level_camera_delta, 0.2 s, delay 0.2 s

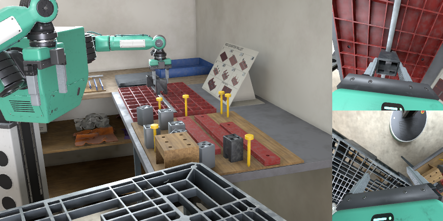R -298 239 952, 0 100 0, 29 0 96, 110. L -48 472 2047, -1 100 0, 97 1 23, 55. Base. Camera 576, -1 29 96, 100 4 0

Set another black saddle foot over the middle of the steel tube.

R500500500500500500500 L501502499500500500490 B500500500
